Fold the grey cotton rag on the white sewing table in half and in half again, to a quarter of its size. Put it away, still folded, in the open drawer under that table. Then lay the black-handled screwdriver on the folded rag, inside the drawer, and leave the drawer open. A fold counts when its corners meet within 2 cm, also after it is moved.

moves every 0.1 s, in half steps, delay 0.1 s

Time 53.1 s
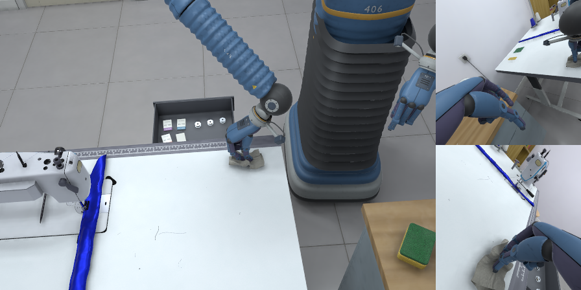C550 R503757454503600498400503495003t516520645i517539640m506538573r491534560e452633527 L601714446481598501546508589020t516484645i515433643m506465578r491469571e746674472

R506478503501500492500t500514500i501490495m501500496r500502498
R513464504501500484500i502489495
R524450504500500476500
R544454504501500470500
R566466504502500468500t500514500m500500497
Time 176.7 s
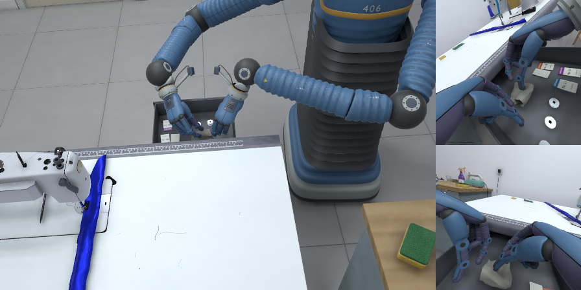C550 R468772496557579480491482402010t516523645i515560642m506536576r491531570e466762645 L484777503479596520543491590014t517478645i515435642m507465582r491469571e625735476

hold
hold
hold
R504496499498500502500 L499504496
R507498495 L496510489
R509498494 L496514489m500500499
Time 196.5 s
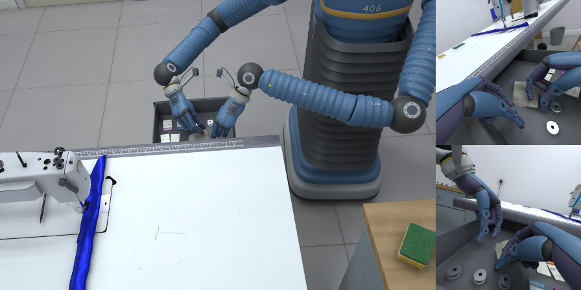C550 R469783509556576467491466406009t515524644i515560642m506535578r491531570e487772658 L483778501472594521543493590016t516481644i515435642m506466581r491469571e628744479

R500456490512500502500t500497498 L504444501498504500500e490470490
R497436485520500504500t501498498m500500503 L506418501496506499500e487452481
R493430481524504504500t501498498m500500504 L509398497494510499500e490408464
R490440476524508504500 L512392490494510499500e497402461
R486450475523514506500 L528408470494516501500e524404456
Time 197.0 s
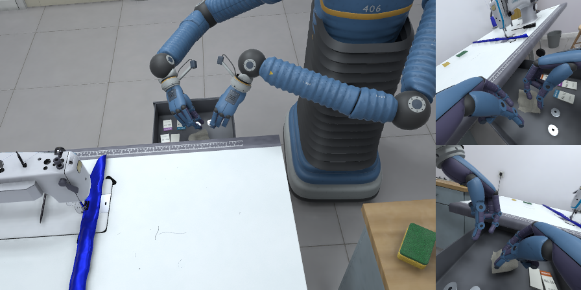C550 R468772506554581477490479403005t516528644i515560642m506535580r491531570e473761655 L484762501473594519547495588015t516479644i515435642m506465581r491469571e627731473

R486460475523518508500 L548446446495524505500e566426451
R487464473523520508500 L563470422494528509500e594450452
R485470473523522508500 L568488415494530509500e606448454
R481472472521522508500 L570498413494530509500e606458462
R481470472521522508500 L569496411494530509500t499503499e604480474
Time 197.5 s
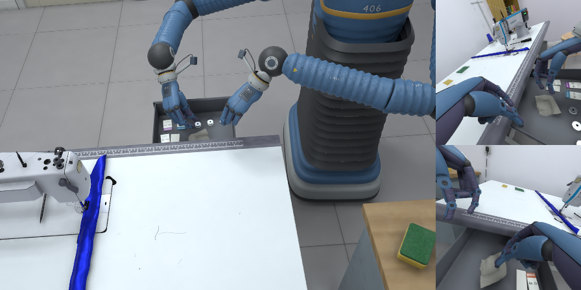C550 R463763499546588488475500403004t517529644i515560642m506535582r491531570e456746647 L496749485473594519565503576015t516479644i515435642m506465581r491469571e646711460

R483472472521520508500 L568498415494530509500e596498485
R484474475521518508500 L565496418494528509500e585498489
R485478479517516507500 L555496433497522508500e566498494
R490484486511512506500t499494499 L539498452497516506500e543500498
R495488493506506503500 L523496474497510504500e520500500
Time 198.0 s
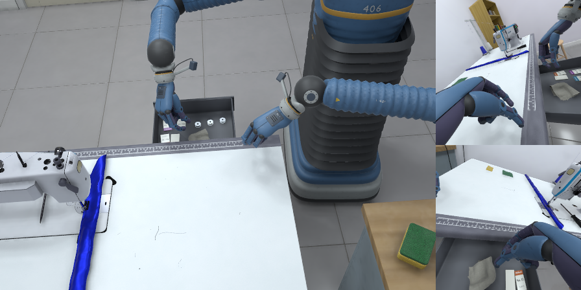C550 R457757492539592497457515411004t517529644i515560642m506535582r491531570e443733635 L513749463471593521581512557015t516479644i515435642m506465581r491469571e671708455

Rm501500501 Le504502501
hold
L502496500
hold
hold
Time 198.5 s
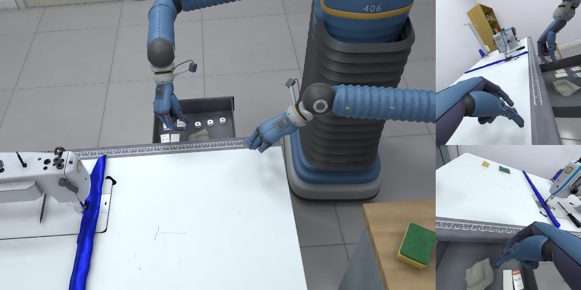C550 R456756491538592498455517412005t517527644i515560642m507535582r491531570e442731633 L516749460471593522583514553015t516479644i515435642m506465581r491469571e675707455

hold
L499498504
hold
hold
R502496502
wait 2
R504502501502506500500t499492498i500503500
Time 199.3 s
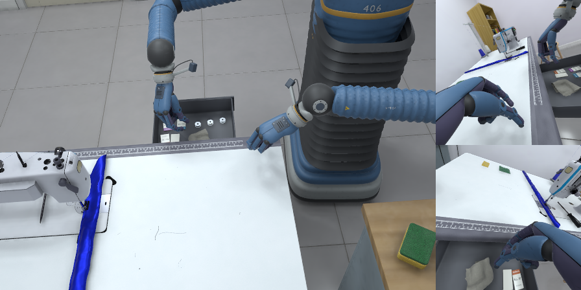C550 R456756491538592498455517412005t517527644i515560642m507535582r491531570e442731634 L516749460471593522583514553015t516479644i515435642m506465581r491469571e675708455

R504508501504512499500t499488498i500506500
R506514499506520499500i500506500
R508520499508528499500
R509524497509532497500m499500501
R509526497511534498500t498492498
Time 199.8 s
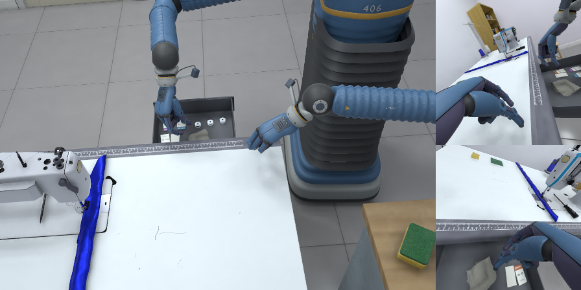C550 R457760491538592497443521421013t518523644i515567642m507535583r491531570e441730633 L516749460471593522583514553015t516479644i515435642m506465581r491469571e675708455

R511528498511534498500
R511528498511534498500e487486483
R509528497509534497500e487486479
R508526499511534498500m501500500e488488477
R508524499511532498500e488490477
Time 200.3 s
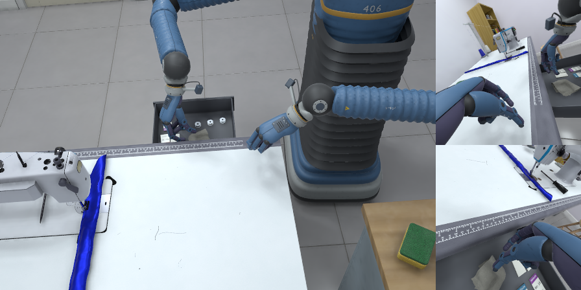C550 R459768490540592493422529444014t517522644i515567642m506535583r491531570e439728629 L516749460471593522583514553015t516479644i515435642m506465581r491469571e675708455

R508522499509528497500e488488477 Lm500500501
R508522501506520499500
R508518501502512500500t498494499
R508518501500504500500m500500499
R509522504
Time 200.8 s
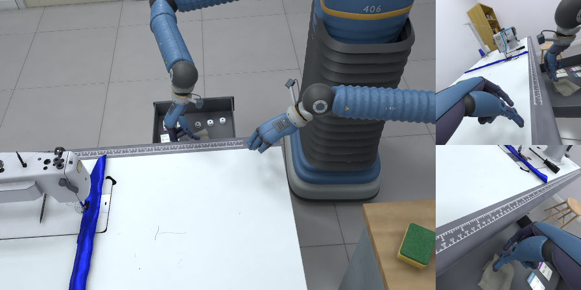C550 R461775489539591490413534465014t517521644i515567642m506534583r491531570e437727625 L516749460471593522583514553014t516479644i515434642m506466582r491469571e675708455

R508524503
R508522503m500501500
R506510503
hold
R502496502
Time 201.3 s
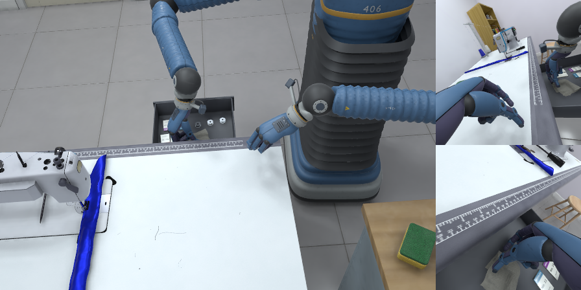C550 R463782490539591490413534465016t517520644i515567642m506534583r491531570e437728625 L516749460471593522583514553014t516479644i515434642m506466582r491469571e675708455

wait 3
R502496500
hold
hold
R502496500
hold
hold
R499496508t499503499i500496500
R497496516500502500500t499505499i500495500m500500499
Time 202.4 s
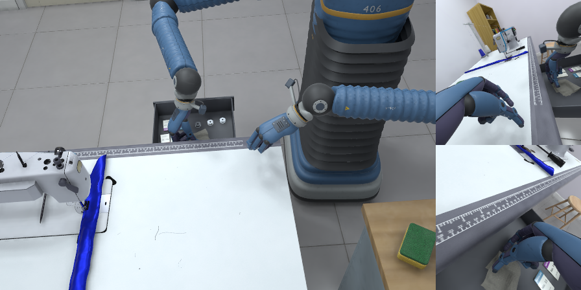C550 R463782489539591490413534465016t517520644i515567642m506534583r491531570e437728625 L516749460471593522583514553014t516479644i515434642m506466582r491469571e675708455

Rt499505499i500494500
R501496506t499505499i500494500
Rt499505499i500494500m500500499
R502496500t498505499i499494500
Rt498505499i499494499e495490495
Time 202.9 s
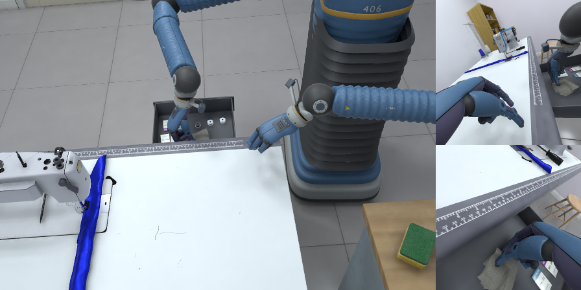C550 R462782491540591490412534466000t517531644i515558643m506535582r491531570e438729627 L516749460471593522583514554014t516479644i515434642m506466582r491469571e675708455

Rt498505499i500494499m500499499
Rt499505499i501494499
Rt499505499i501494500
Rt499505499i500494499
Rt499505499i500494499
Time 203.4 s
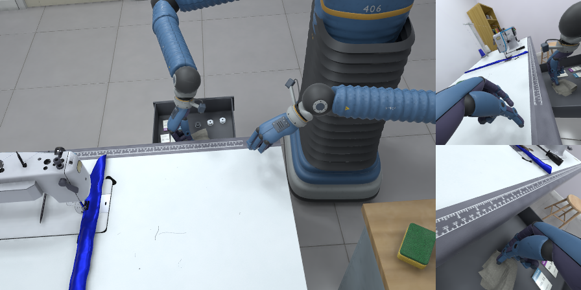C550 R462782491540591490412534466000t516536643i515552643m506535581r491531570e438728627 L516749460471593522583514553014t516479644i515434642m506466582r491469571e675708455

Rt499501500i500495499
Rt499505500i501493497m500499498
R502494502t499510499i501489495m500500496r500501497
R503480505499500504500t500515498i502486493r500500496
R505464507499498506500i502486494m501500496r500500496
R506452509498498510500m501500496r500501496
R506448509498498512500r500501496
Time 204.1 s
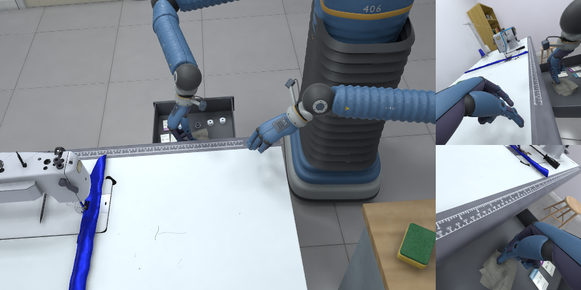C550 R462779492538592490412532465000t516536643i514551643m506536580r491532567e438728627 L516749460471593522583514553014t516479644i515434642m506466582r491469571e675708455

R506446509498498512500m500500496r500501497
R506446509498500510500r500501497e494486497
R506450509499500508500r500501497
R505460507499498508500m500500496r500501497
R505476505r500501497
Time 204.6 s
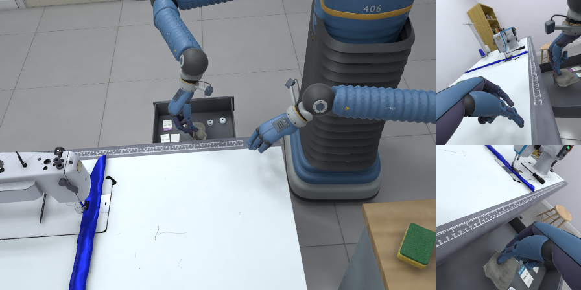C550 R463766494529595488410523464000t516536643i514551643m507536579r491534561e438726628 L516749460471593522583514553014t516479644i515434642m506466582r491469571e675708455

R504490503500500502500r500502498
Rm500500496
hold
hold
hold
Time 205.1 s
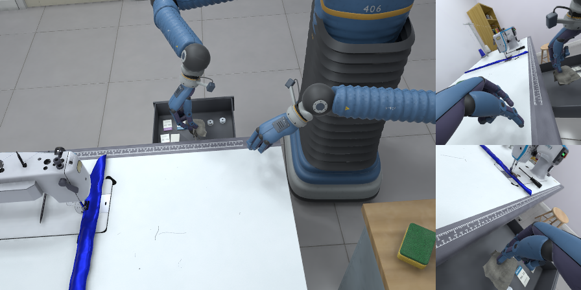C550 R463763494527596488409521464000t516536643i514551643m506536578r491536558e438726628 L516749460471593522583514553014t516479644i515434642m506466582r491469571e675708455

hold
R504476501500492500500 L520490504500496500500m500500499
R508454499500482500500 L541484507498492500500
R513430498500474500500 L570474508496488499500e555490500
R516416499500466500500 L589468512494484499500e571484501
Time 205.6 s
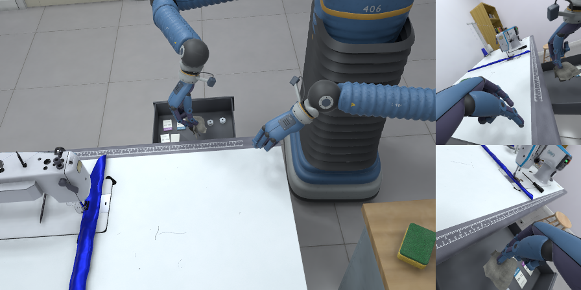C550 R464758494528596491413521456000t516536643i514551643m506536578r491536558e437726627 L521747461470593520581514557014t516479644i515434642m506466582r491469571e679708455

R521408496500462500500 L601464512494482497500e581484502
R524412490500458500500 L605466515494480497500e582488507
R527428476500456500500 L608466511492480497500e586482509
R533448463500454500500 L608466511492482497500e583480513
R539472452502454500500 L602474508496486497500e582486517
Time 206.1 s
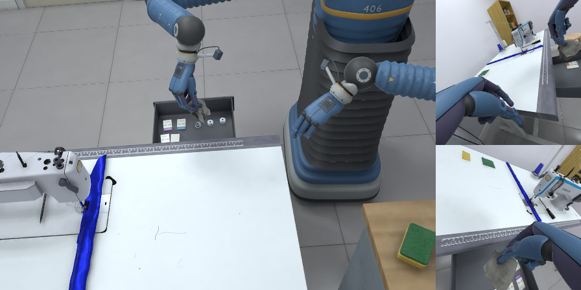C550 R470737491529596501435521427000t516536643i514551643m506536578r491536558e434721621 L548739462469595508570517569014t516479644i515434642m506466582r491469571e702703456

R542486445500454502500 L597478505498490498500e582486521
R545494441500454502500 L593482501e585488525
R547496439500454500500 L591486500e586490530
R546496437498454500500 L592490498e587490534
R546496437498454500500 L587490499e583490535
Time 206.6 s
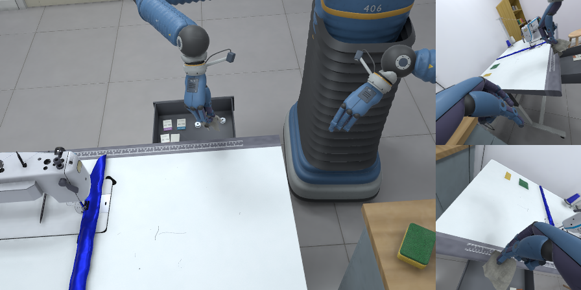C550 R482735476524596514472521406000t516536643i514551643m506536578r491536558e427704604 L574734463469595505566518573014t516479644i515434642m506466581r491469571e726700463

R547496439500454500500 L569490500e566492530
R547496439500454500500 L547492500e541496522
R547498439498454500500 L524494500e521496510
R547498441498454502500
R549500442500454502500m500500496
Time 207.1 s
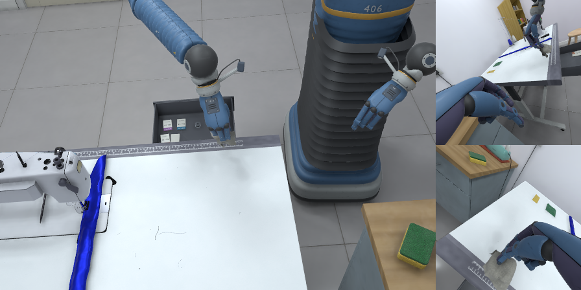C550 R493735459515596523514521403000t516536643i514551643m506536578r491536558e425682582 L587733462469595505566517573014t516479644i515434642m506466581r491469571e742698470

R553498442500454500500
R554500447498456502500
R553500453498456502500e529450408
R551502456497454504500e530462410
R550504458495454505500
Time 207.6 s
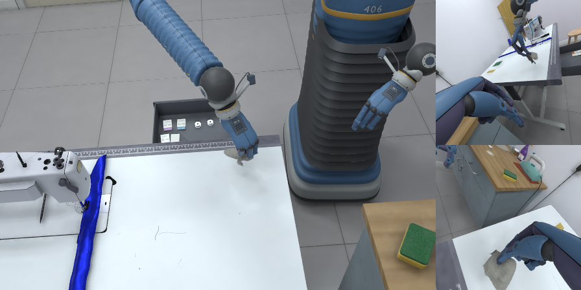C550 R506736445502596527552522418000t516536643i514551643m506536577r491536558e431662557 L587733462470595505566517573014t516479644i515434642m506466581r491469571e742698470

R552502459495454505500
R554504461495454505500 L504498503
R555506463495454505500 L504496501
R555506465495454505500
R555506465495454505500e549478419
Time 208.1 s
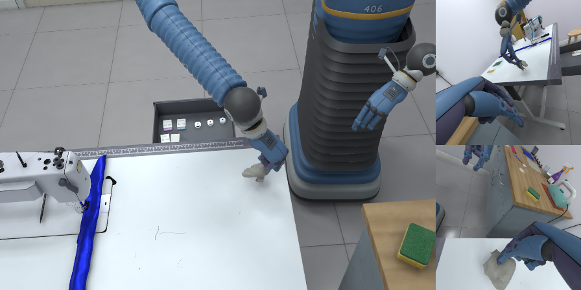C550 R519738433487597520581522446000t516536643i514551643m506536577r491536558e440654535 L587733462470595505566517573014t516479644i515434642m506466581r491469571e742697470

R555506463495456505500e553476420
R555506465495456505500e553488422
R553506465495454505500e556484425
R551506466497456506500e562476428
R548504470497460506500e556486435
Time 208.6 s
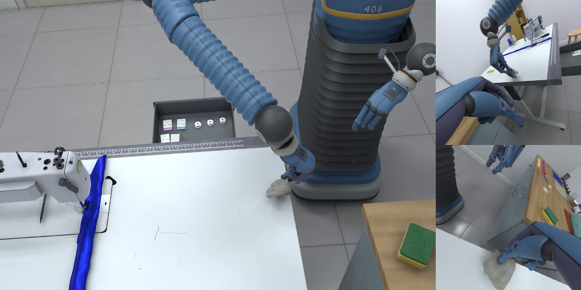C550 R533741422476597509595525483000t516536643i514551643m506536577r491536558e453648515 L587733462470595505566517573014t516479644i515434642m506466581r491469571e742697470

R538504478497468504500
R525500486498480502500
R511498494498490502500
hold
hold
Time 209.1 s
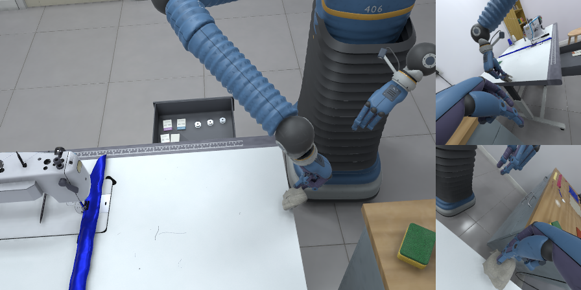C550 R539742417472596501596528503000t516536643i514551643m506536577r491536558e462646505 L587733462470595505566517573014t516479644i515434642m506466581r491469571e742697470

hold
hold
R502496502
L502498500
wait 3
R516500503
R526504503
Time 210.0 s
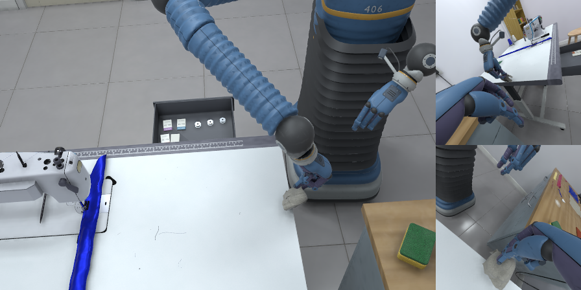C550 R540742417472596501596528503000t516536643i514551643m506536577r491536558e462646505 L587734462470595505566517573014t516479644i515434642m506466581r491469571e742697470

R526512503 Lm500500501
R518520503
R506522503501500504500
R497518504500500510500
R493512503499500518500
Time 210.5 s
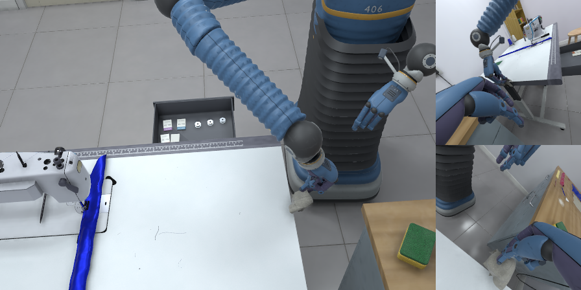C550 R543748418470595502595530503000t516536643i514551643m506536577r491536558e465647502 L587734462470595505566517573014t516479644i515434642m506466582r491469571e742698470

R492510501499500528500
R490508500499500530500
R492508501499500528500 Lm500500499
R491510503499500518500
R493512503500500510500
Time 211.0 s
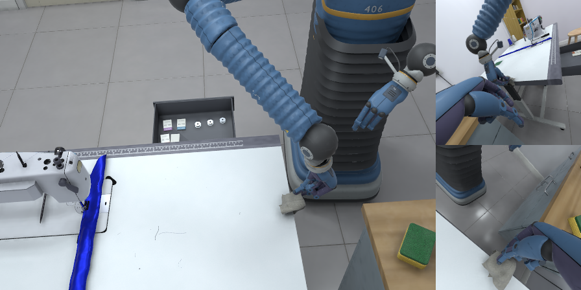C550 R540751417449586501586551503000t516536643i514551643m506536577r491536558e474640497 L587734462470595505566517573014t516479644i515434642m506466582r491469571e742697470

R494516501
R496518501
R498510502
hold
R502496502
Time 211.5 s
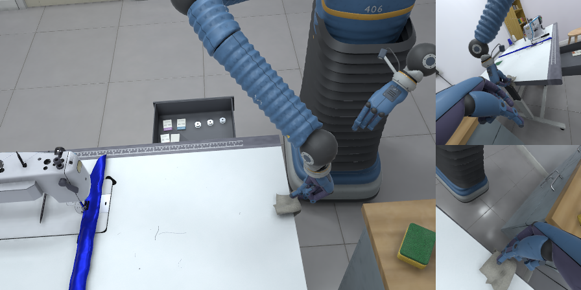C550 R538755417447585501585553503000t516536643i514551643m506536577r491536558e476640495 L587733462470595505566517573014t516479644i515434642m506466582r491469571e742698470

hold
R500496502
R486498501499500496500
R471498503498500489500
R461498503499500486500
R459498503499500486500
R459500505497498485500
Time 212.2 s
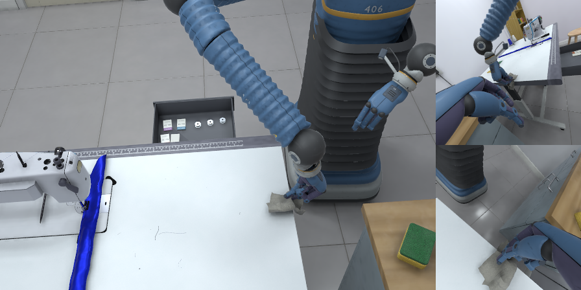C550 R533755418452588501588548502000t516536643i514551643m506536577r491536558e469643499 L587733462470595505566517573014t516479644i515434642m506466582r491469571e742697470

R460498507493496482500
R456496508489496480500
R449496511488496477500e441534558
R449496515484496475500e446524561
R450496519484494475500e450516566
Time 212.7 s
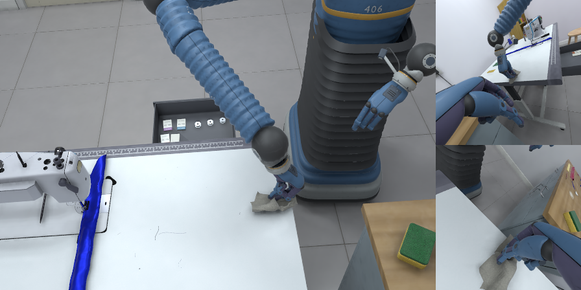C550 R522756419468595493595532502000t516536643i514551643m506536577r491536558e454651513 L587734462470595505566517573014t516479644i515434642m506466582r491469571e742698470

R453496524484494477500e451522566
R455496524481496480500e451534568
R464498522484498485500
R475498516490498488500
R488498508
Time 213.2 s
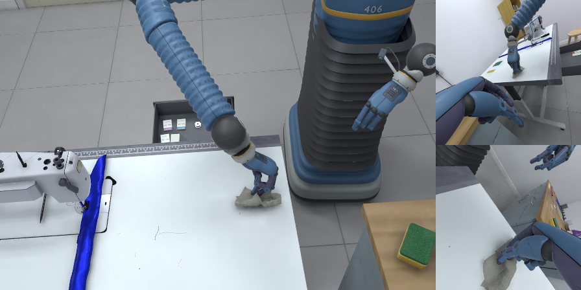C550 R510757423488597477599513503000t516536643i514551643m506536577r491536558e440658532 L587733462470595505566517573014t516479644i515434642m506466582r491469571e743698470

hold
Rm500500496
hold
L500496502
L487498494504496501500
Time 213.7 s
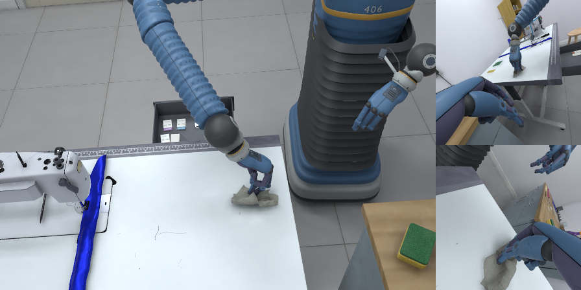C550 R509757424491596475599510503000t516536643i514551643m506536577r491536558e439660535 L587734462470595505566517573014t516479644i515434642m506466582r491469571e742698470

R502496502 L473502481508492503500
R500496502 L453506467513486504500
L437506456519480507500
L426508450521476508500e418524469
L420510445521476508500e416520469
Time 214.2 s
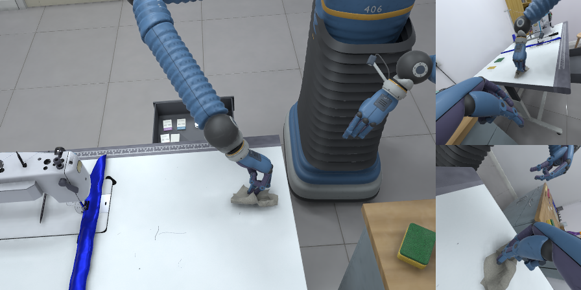C550 R508757424491597475599510503000t516536643i514551643m506536577r491536558e439660535 L577735455466593512558511581014t516479644i515434642m506466582r491469571e732702466

L418508445523476508500
L422514447523476508500
R504494501 L426516450521476508500
L431520455517478507500
L438526462513480508500e432530492
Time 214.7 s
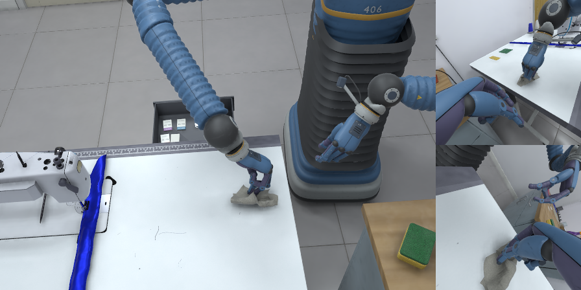C550 R508757424491597475599510503000t516536643i514551643m506536577r491536558e439660535 L555739441456587523539496592014t516479644i515434642m506466582r491469571e711708459

L443530467511482508500
L446532470509484506500
L450536475509486506500
L459530478507488505500
L472518485503492505500
